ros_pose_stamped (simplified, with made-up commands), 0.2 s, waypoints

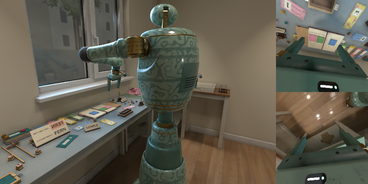R 166 -676 922, 0 0 -100, 0 100 0, 110. L 435 128 998, 18 6 -98, -30 95 0, 110. Base. Camera -590 801 1268, 71 -66 -24, -68 -74 0
right_pose: {position: {x: 0.1658, y: -0.6761, z: 0.9219}, orientation: {x: 0.001, y: -1.000, z: -0.001, w: 0.001}}
right_gripper: {position: 0.1100}
left_pose: {position: {x: 0.4348, y: 0.1276, z: 0.9980}, orientation: {x: -0.152, y: 0.984, z: 0.016, w: 0.095}}
left_gripper: {position: 0.1100}
base: {forward: 0.0000, left: 0.0000, turn_left: 0.000}

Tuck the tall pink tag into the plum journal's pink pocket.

right_pose: {position: {x: 0.1652, y: -0.6764, z: 0.8839}, orientation: {x: 0.000, y: -1.000, z: -0.001, w: 0.000}}
left_pose: {position: {x: 0.4351, y: 0.1271, z: 0.9595}, orientation: {x: -0.152, y: 0.984, z: 0.016, w: 0.094}}
base: {forward: 0.0001, left: -0.0005, turn_left: -0.001}
